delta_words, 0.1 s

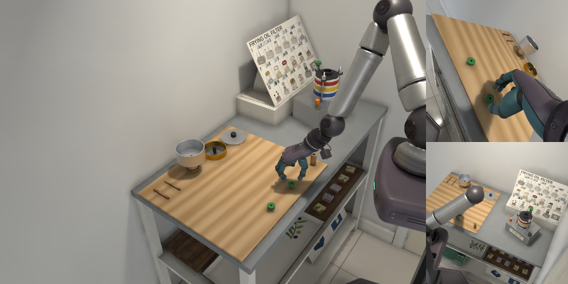R 206 847 929, 0 100 0, -99 0 12, 37, tips 15 21 125, 24 73 126, 7 73 125, -10 40 66, -22 39 60. Base. Camera 1769, -5 59 81, 100 8 0

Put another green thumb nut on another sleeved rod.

R down 4 open 1t500500500i500500500m500500500r500500500l500500500 B500500500
